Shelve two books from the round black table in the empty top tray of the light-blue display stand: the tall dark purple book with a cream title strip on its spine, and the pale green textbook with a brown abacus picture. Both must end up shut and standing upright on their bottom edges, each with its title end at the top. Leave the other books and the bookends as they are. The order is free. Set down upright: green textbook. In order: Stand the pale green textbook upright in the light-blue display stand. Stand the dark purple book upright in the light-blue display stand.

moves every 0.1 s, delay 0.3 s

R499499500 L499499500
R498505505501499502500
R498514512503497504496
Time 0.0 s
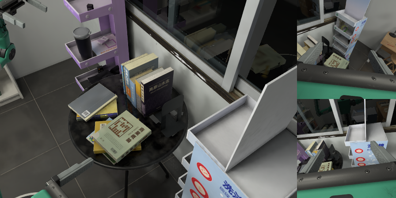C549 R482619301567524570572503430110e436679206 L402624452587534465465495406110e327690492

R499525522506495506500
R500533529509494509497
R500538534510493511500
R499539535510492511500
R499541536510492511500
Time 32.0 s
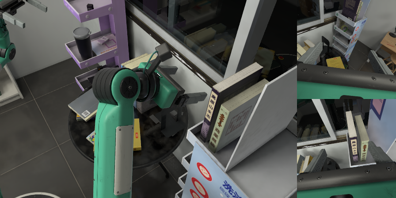C549 R525614363574545550556500417100e475657273 L402624452587535465465495406110e327690492

hold
hold
hold
hold
hold
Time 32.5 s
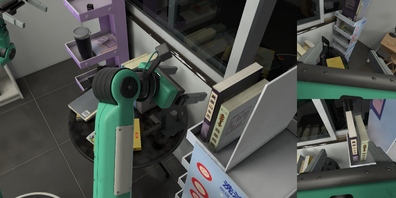C549 R525614363574545550556500417100e475657273 L401624452587535465465495406110e327690492

done
